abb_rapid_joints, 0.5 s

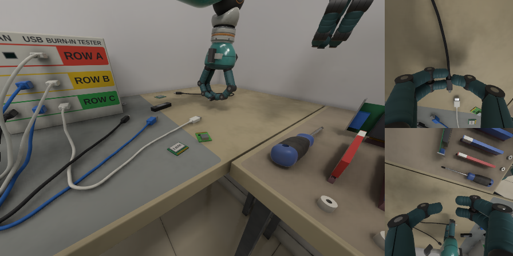R joints 101 81 -55 115 103 -95 -84, 459 -234 160, 3 6 -100, -81 58 1, 22, tips 0 -20 130, 12 19 131, -12 19 131. L joints 117 14 -81 46 94 -89 98, 580 -68 31, -3 6 -100, -75 -67 -2, 5, tips 0 12 129, 12 -9 130, -12 -10 131. Torso joints 392. Base. Head 0 29. Camera 188 0 144, 88 0 -48, 0 -100 0
T_ROB_R: MoveAbsJ [100.9,81.1,-55.2,115.3,102.9,-95.4,-84.1], vmax, fine, tool0;
T_ROB_R: g_MoveTo 21.7;
T_ROB_R: Set_thumb [0.0,-19.8,129.6];
T_ROB_R: Set_index [11.5,19.1,130.7];
T_ROB_R: Set_middle [-11.5,19.0,130.6];
T_ROB_L: MoveAbsJ [116.7,14.2,-81.3,45.7,93.7,-88.6,97.7], vmax, fine, tool0;
T_ROB_L: g_MoveTo 4.6;
T_ROB_L: Set_thumb [0.0,12.3,129.2];
T_ROB_L: Set_index [11.5,-8.9,129.8];
T_ROB_L: Set_middle [-11.5,-9.9,130.7];
Set_torso [391.8];
Set_base [0.0,0.0,0.0];
Set_head [-0.1,28.6];

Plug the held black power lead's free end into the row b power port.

T_ROB_R: MoveAbsJ [104.3,64.4,-58.4,95.7,95.7,-98.2,-97.5], vmax, fine, tool0;
T_ROB_R: g_MoveTo 21.5;
T_ROB_R: Set_thumb [0.0,-19.9,129.6];
T_ROB_R: Set_index [11.5,18.9,131.1];
T_ROB_R: Set_middle [-11.5,18.8,131.0];
T_ROB_L: MoveAbsJ [117.5,28.8,-79.8,74.0,96.0,-90.6,113.7], vmax, fine, tool0;
T_ROB_L: g_MoveTo 0.0;
T_ROB_L: Set_thumb [0.0,3.4,123.3];
T_ROB_L: Set_index [11.5,-3.2,126.6];
T_ROB_L: Set_middle [-11.5,-1.3,126.6];
Set_base [-0.1,0.1,0.0];
